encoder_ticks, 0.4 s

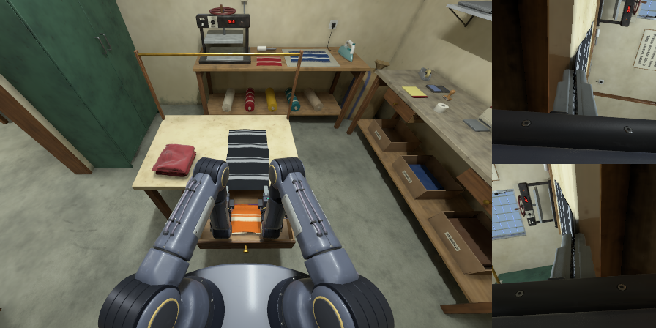R joints -13 93 -13 101 14 -92 -94, 550 -100 808, 99 0 -17, -17 0 -99, 2. L joints -16 94 -15 101 17 -91 -91, 550 99 807, 99 0 -17, 17 0 99, 2. Torso joints 592. Base. Head 0 50. Camera 51 0 1602, 64 0 -77, 0 -100 0
1899,3108,1904,3201,2212,1005,975,2,1863,3118,1876,3200,2245,1017,1010,2,592,0,0,2048,2048,2616

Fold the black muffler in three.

1900,3114,1904,3198,2212,1005,976,0,1865,3125,1876,3196,2245,1013,1011,0,592,0,0,2048,2049,2616
